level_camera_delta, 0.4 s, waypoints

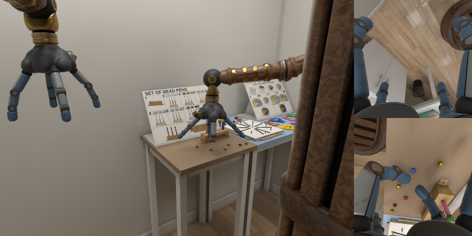R 151 367 877, 0 100 0, 3 0 100, 20, tips 0 -20 163, 146 0 157, 0 20 163, -146 0 157. L -358 134 587, 0 100 0, 79 0 62, 195, tips 0 110 179, 110 0 179, 0 -110 179, -110 0 179. Base. Camera 1225, -1 28 96, 100 2 0

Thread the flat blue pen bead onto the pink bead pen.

R500555501500500500501t500500500i500500500m500500500r500500500 L500500500 B500500500
